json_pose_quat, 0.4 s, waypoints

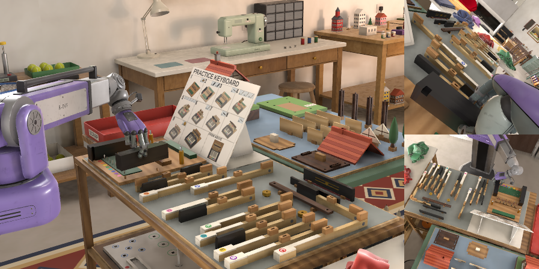R 485 334 105, 1 -1 -100, 19 -98 2, 29, tips 15 23 122, 24 67 123, 6 67 123, -8 29 64, -17 31 56. Base. Camera -64 -1280 714, 41 86 -31, 90 -44 -4
{"arm": {"position": [0.485, 0.334, 0.105], "rotation": [0.007, 0.995, 0.094, 0.004], "gripper": 0.029, "thumb": [0.015, 0.023, 0.122], "index": [0.024, 0.067, 0.123], "middle": [0.006, 0.067, 0.123], "ring": [-0.008, 0.029, 0.064], "little": [-0.017, 0.031, 0.056]}, "base": [0.000, 0.000, 0.000]}

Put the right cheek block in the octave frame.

{"arm": {"position": [0.478, 0.341, 0.083], "rotation": [0.005, 0.998, 0.060, -0.006], "gripper": 0.015, "thumb": [0.017, 0.057, 0.108], "index": [0.021, 0.049, 0.118], "middle": [0.005, 0.048, 0.114], "ring": [-0.008, 0.029, 0.062], "little": [-0.017, 0.031, 0.057]}}
